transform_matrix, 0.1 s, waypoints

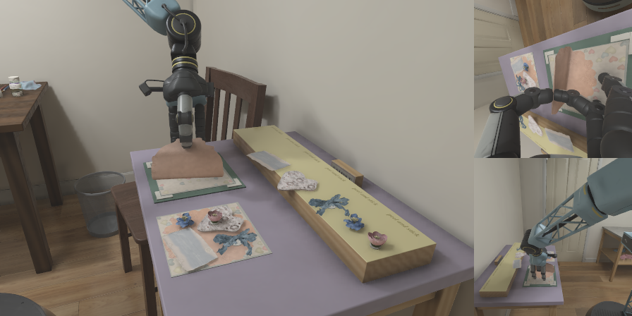R 672 60 80, 0 -60 -80, 0 80 -60, 0, tips 0 -10 157, 30 93 177, 0 8 161, -30 93 177. Base. Camera 708 -638 373, 10 90 -42, 99 -10 1
matrix: -1.000 -0.004 0.000 0.672 -0.003 0.802 -0.597 0.060 0.002 -0.597 -0.802 0.080; gripper: 0.000; thumb: 0.000 -0.010 0.157; index: 0.030 0.093 0.177; middle: 0.000 0.008 0.161; ring: -0.030 0.093 0.177
base: 0.000 0.000 0.000

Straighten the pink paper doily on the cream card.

matrix: -1.000 -0.006 -0.003 0.671 -0.002 0.748 -0.664 0.061 0.006 -0.664 -0.748 0.078; thumb: 0.000 0.000 0.151; index: 0.030 0.095 0.176; middle: 0.000 -0.011 0.148; ring: -0.030 0.096 0.175
